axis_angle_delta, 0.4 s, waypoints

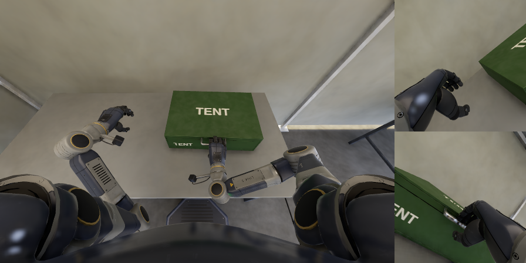R 403 -73 128, 70 -2 -72, 72 -2 70, 23, tips 15 28 124, 21 66 126, 4 66 125, -13 67 121, -27 69 109. L 460 308 247, 43 -6 -90, -89 13 -44, 50, tips 14 -14 124, 21 -79 125, 4 -80 125, -13 -80 122, -28 -81 109. Base. Head 0 57. Camera 103 0 719, 54 0 -84, 0 -100 0

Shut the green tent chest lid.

right position: 0.1 -0.1 -0.1; thumb: 0.0 0.0 0.0; index: 0.0 -0.1 0.0; middle: 0.0 0.0 0.0; ring: 0.0 -0.1 0.0; little: 0.0 0.0 0.0
left position: 0.0 0.0 0.0; gripper: 5.0; thumb: 0.0 -0.1 0.0; index: 0.0 0.1 0.0; middle: 0.0 0.1 0.0; ring: 0.0 0.0 0.0; little: 0.0 0.0 0.0
base: 0.0 0.0 0.0
head: 0.2 -0.1
